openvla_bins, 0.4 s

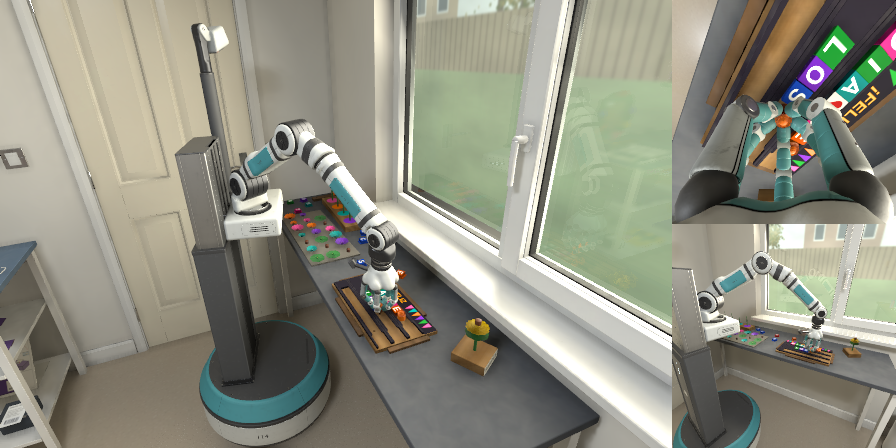R 134 249 1169, 2 86 50, 100 -4 3, 16, tips 0 -17 146, 15 -5 146, 9 13 146, -10 13 147, -16 -6 146. Base. Camera 776, -6 -90 -42

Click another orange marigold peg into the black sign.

128 130 130 128 128 128 2 128 128 128 128 128 128 128 128 128 128 128 128 128 128 128 128 128 128
